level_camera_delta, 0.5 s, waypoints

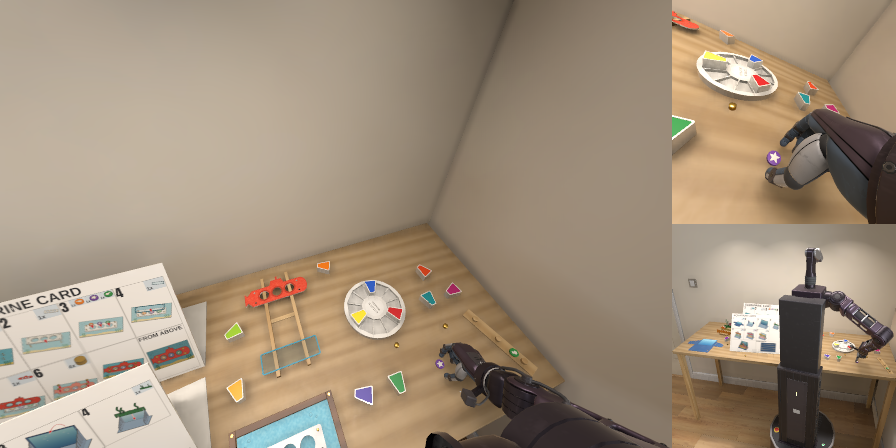R 273 689 180, -26 97 3, 3 -2 100, 21, tips 13 16 104, 13 63 106, 5 37 62, -9 34 55, -18 33 50. Base. Camera 722, 0 71 70, 100 0 0

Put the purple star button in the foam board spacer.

R501496496498495470499t500500500m500500500r500500500l500500500 B500500500
